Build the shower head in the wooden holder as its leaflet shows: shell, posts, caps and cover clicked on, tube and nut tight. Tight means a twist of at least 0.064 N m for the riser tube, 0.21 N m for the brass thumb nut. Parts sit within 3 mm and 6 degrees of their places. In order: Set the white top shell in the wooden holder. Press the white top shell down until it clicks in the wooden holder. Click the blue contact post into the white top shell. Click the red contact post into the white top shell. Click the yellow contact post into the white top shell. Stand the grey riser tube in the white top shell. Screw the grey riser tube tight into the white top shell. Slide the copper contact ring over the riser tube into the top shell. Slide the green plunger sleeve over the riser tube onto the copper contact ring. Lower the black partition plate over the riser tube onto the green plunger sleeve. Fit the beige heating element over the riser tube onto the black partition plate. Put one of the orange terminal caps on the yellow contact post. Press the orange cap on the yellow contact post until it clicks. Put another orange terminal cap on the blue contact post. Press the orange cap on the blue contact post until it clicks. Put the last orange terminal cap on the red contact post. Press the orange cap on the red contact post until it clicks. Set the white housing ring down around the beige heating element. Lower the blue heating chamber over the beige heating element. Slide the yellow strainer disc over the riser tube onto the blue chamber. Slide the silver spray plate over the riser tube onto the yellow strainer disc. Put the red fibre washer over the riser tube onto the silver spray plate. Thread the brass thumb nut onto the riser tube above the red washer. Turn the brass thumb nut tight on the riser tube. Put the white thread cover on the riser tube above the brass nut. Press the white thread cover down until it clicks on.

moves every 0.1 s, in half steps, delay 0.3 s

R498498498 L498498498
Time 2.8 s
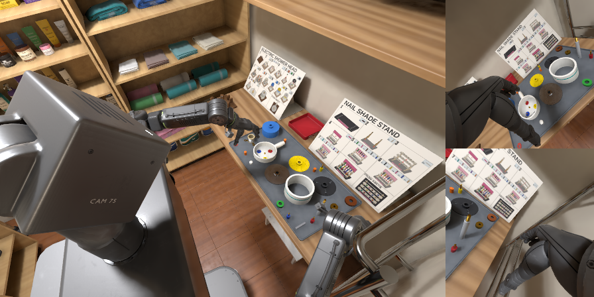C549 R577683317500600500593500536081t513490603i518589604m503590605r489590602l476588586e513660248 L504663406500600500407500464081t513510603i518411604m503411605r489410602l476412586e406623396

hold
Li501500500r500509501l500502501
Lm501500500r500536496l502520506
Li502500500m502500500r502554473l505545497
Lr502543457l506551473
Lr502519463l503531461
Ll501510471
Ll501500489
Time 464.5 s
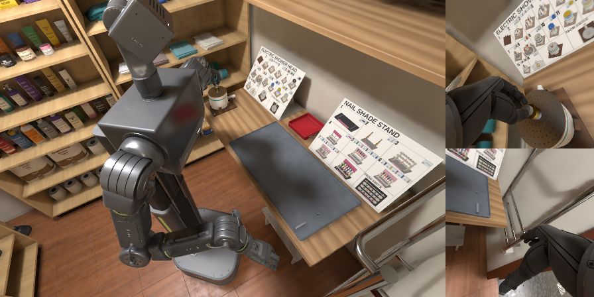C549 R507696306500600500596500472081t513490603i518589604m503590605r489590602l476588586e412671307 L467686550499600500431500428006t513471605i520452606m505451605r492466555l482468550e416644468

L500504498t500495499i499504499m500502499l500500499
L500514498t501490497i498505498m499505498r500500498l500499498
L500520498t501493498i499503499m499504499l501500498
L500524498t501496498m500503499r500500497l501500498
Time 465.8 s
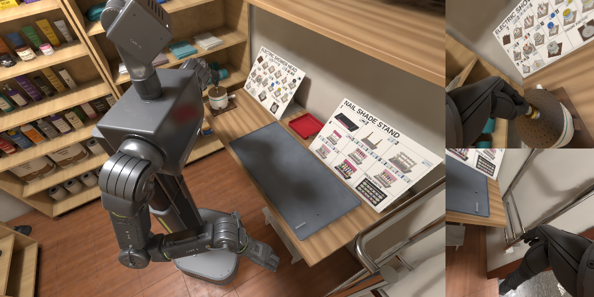C549 R507697305500600500596500472081t513490603i518589604m503590605r489590602l476588586e412671307 L467688550500600501431500428000t512465604i521461605m505460604r492465552l482466547e417645468

Lt500512500i500487500m500487500r500501503l500500501
L501496496i501486501m500490501l500500501
Li500489499r500500501l500500501
Li500495499l500501502
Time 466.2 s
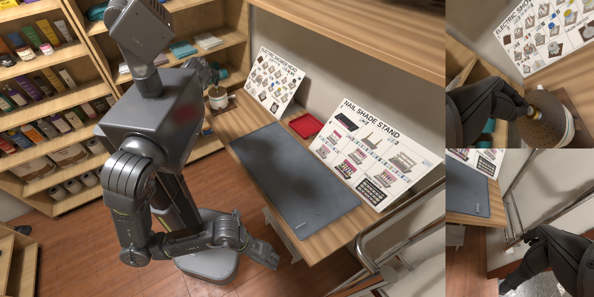C549 R507696306500600500596500472081t513490603i518589604m503590605r489590602l476588586e412671307 L467686550499600500431500428003t512469604i520456606m505451605r492466554l482466547e416644468

hold
hold
hold
L500502498
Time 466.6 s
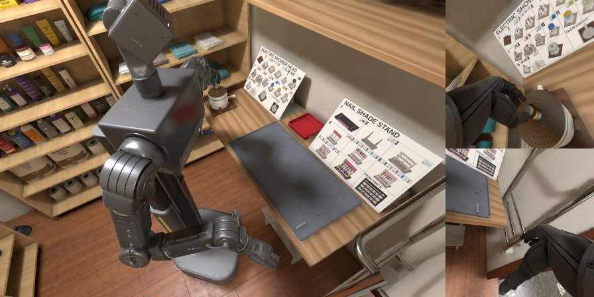C549 R507696306500600500596500472081t513490603i518589604m503590605r489590602l476588586e412671307 L467686550499600500431500428020t512477604i520444605m505444606r492466555l482467549e416644468

L500512498
L500520498
L500524498
L498520498
hold
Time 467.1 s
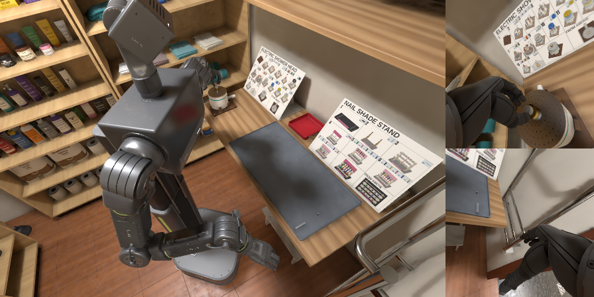C549 R507696306500600500596500472081t513490603i518589604m503590605r489590602l476588586e412671307 L467687550500600500431500428020t512477604i520445605m505444606r492466555l482467550e416645468

L500504498
hold
Lt500495500i500504500m500506499
hold
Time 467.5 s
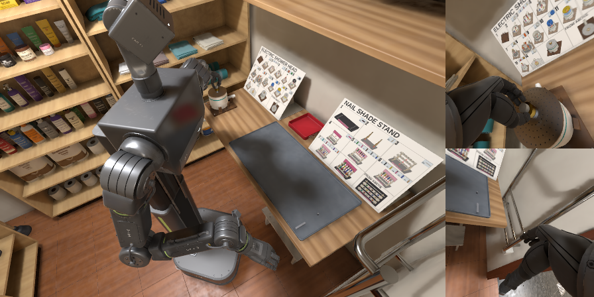C549 R507696306500600500596500472081t513490603i518589604m503590605r489590602l476588586e412671307 L467691550499600500431500428020t512477604i520445605m505444606r492466555l482467550e417646468

Li500504500m500505500
Lt500501500i500504500m500499500
Li500504500m500499500
Lt501497499i499500500m500502499
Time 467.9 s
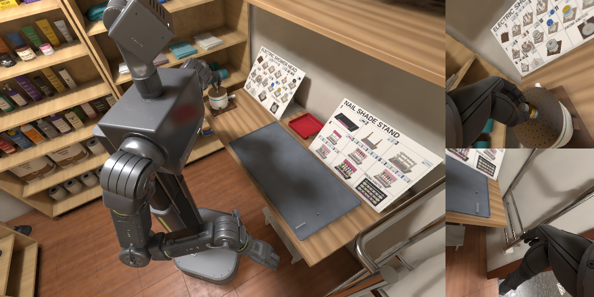C549 R507696306500600500596500472081t513490603i518589604m503590605r489590602l476588586e412671307 L467691550499600500431500428015t512475605i520447605m505448605r492466555l482467550e417646468

Lt501491498i499502499m500505499r500500499l500500499
Lt501490497i499503498m500506498r500500497l501500498
L498496498t501492498m500504499
L500492498t501491498i499504499m500505498l501500498
L500490498t501490498i499505499r499500498l500500498
Lt501489497m500506497r499500498
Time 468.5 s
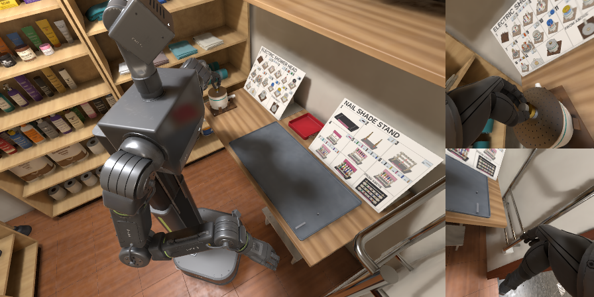C549 R507696306500600500596500472081t513490603i518589604m503590605r489590602l476588586e412671307 L467691550499600500431500428012t512474604i520449605m505449605r492466554l482467549e417646468

Lt501488496i499506498m500507497r500500498l500500498
Lt501486496r500500498
Lt501485495i499507498m499507497r500499498l500499498
Lr500499498
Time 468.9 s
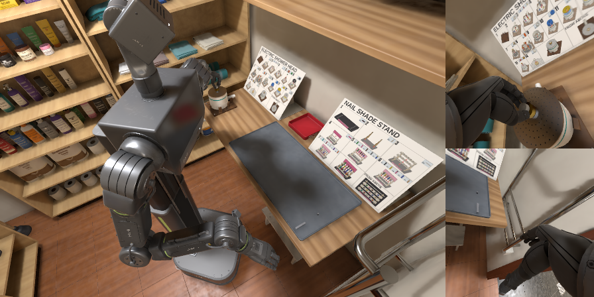C549 R507696306500600500596500472081t513490603i518589604m503590605r489590602l476588586e412671307 L467690550499600500431500428012t513473605i520449605m505449605r492466551l482467546e417646468

Lt501489496i499505498m500506497l500500499
Lt500496499i499502499m501502499r500501500l500501500
Lt500501500i500499500m501499500r500501501l500501501
Lt500501500i500498500m500498500
Lt500501500i500498500m500498500
Lt500502500i500497500m500498500
Lt500504500i500496500m500496500
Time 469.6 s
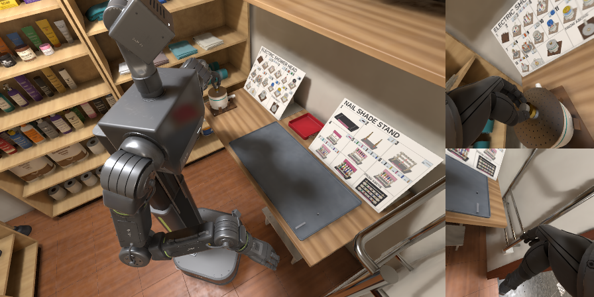C549 R507696306500600500596500472081t513490603i518589604m503590605r489590602l476588586e412671307 L467690550500600500431500428013t512474605i520449605m506449605r492467549l482467544e417645468

Lt500503500i500497500r500500501
Lr500500503l500500502
Ll500500503
L500496498
